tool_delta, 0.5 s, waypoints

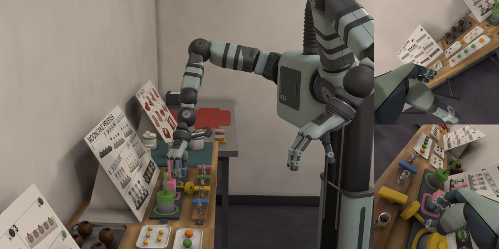R -31 570 1439, 8 100 -5, -49 -1 -87, 21, tips 12 22 104, 20 56 106, 5 56 105, -8 34 56. L 271 352 954, 0 100 0, 97 0 25, 81, tips 13 10 103, 18 -89 104, 3 -89 105, -11 -90 102. Base. Camera 625, 0 26 96, 100 2 0

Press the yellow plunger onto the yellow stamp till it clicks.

R495498538500500500499t500500500i500499500m500498500r500500501 L501501499 B500500500
